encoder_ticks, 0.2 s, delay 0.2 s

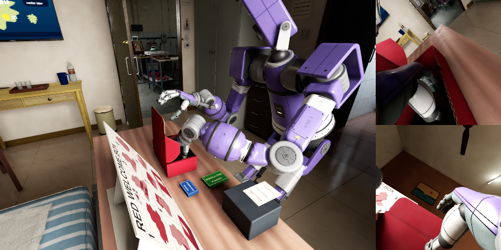R joints 33 18 -11 137 -7 -36 24, 538 -131 984, 86 16 -48, 47 7 88, 75, tips 14 2 125, 21 92 126, 4 92 125, -12 93 121. L joints 78 15 -53 88 60 -70 -36, 525 -63 778, 14 0 -99, -9 100 -1, 51, tips 15 -14 125, 21 -80 125, 4 -80 125, -12 -81 122. Torso joints 350. Base. Camera 762 561 1254, -37 -82 -43, -91 42 -2
2420,2258,1918,3603,1967,1633,2327,75,14,2,125,21,92,126,4,92,125,-12,93,121,2938,2221,1448,3049,2732,1247,1638,51,15,-14,125,21,-80,125,4,-80,125,-12,-81,122,350,0,0,2048

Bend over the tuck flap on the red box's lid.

2464,2251,1908,3447,1967,1831,2336,75,15,2,125,21,92,126,4,92,126,-12,93,121,2926,2226,1449,3038,2737,1259,1620,57,15,-8,125,21,-79,126,4,-80,125,-12,-81,122,349,0,0,2048
